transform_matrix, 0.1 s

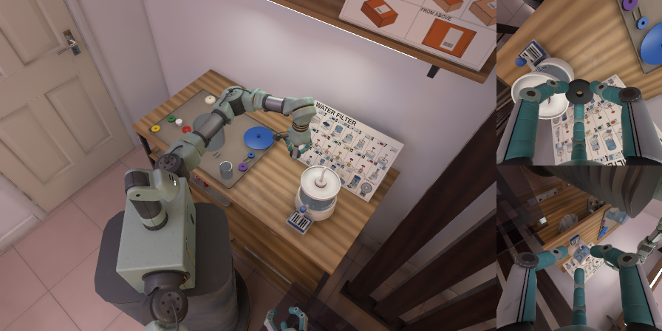R 355 -249 298, -1 76 -64, -1 64 76, 40, tips 0 -28 147, 24 14 147, -24 14 147. L 500 354 259, -1 0 -100, -64 77 0, 37, tips 0 27 146, 23 -14 146, -23 -14 146. Base. Camera 255 -423 1268, 4 59 -81, 100 -9 -2
right matrix: -1.000 -0.006 -0.012 0.355 -0.013 0.644 0.765 -0.249 0.003 0.765 -0.644 0.298; gripper: 0.040; thumb: 0.000 -0.028 0.147; index: 0.024 0.014 0.147; middle: -0.024 0.014 0.147
left matrix: -0.769 -0.640 -0.006 0.500 -0.640 0.769 0.000 0.354 0.004 0.004 -1.000 0.259; gripper: 0.037; thumb: 0.000 0.027 0.146; index: 0.023 -0.014 0.146; middle: -0.023 -0.014 0.146
base: 0.000 0.000 0.000

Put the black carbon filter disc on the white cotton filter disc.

right matrix: -1.000 -0.007 -0.011 0.355 -0.013 0.644 0.765 -0.249 0.002 0.765 -0.644 0.298; thumb: 0.000 -0.029 0.147; middle: -0.025 0.014 0.147
left matrix: -0.769 -0.639 0.000 0.545 -0.639 0.769 0.000 0.307 0.000 0.000 -1.000 0.285; gripper: 0.022; thumb: 0.000 0.016 0.143; index: 0.011 -0.006 0.140; middle: -0.009 -0.005 0.141
